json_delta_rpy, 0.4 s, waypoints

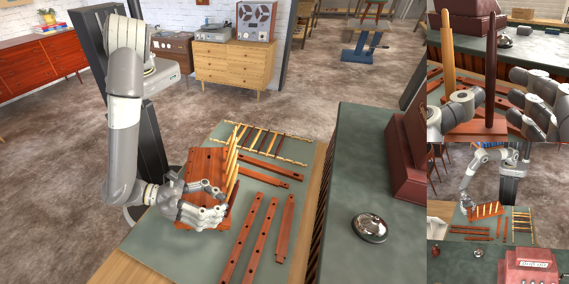R 642 -283 962, 86 48 -19, 49 -87 0, 28, tips 0 -29 176, 30 22 178, 0 23 178, -30 22 178. Base. Camera 856 -586 1500, -45 63 -64, 83 55 -5

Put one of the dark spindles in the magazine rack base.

{"arm": {"position": {"x": -3.3, "y": 13.0, "z": -9.1}, "rotation": {"roll": -1.8, "pitch": -0.3, "yaw": -1.6}, "grip": 0.17, "thumb": {"thumb_x": 0.0, "thumb_y": 2.9, "thumb_z": 0.6}, "index": {"index_x": 0.0, "index_y": 0.4, "index_z": 0.0}, "middle": {"middle_x": 0.0, "middle_y": 1.1, "middle_z": 0.0}, "ring": {"ring_x": 0.0, "ring_y": 1.3, "ring_z": 0.0}}}
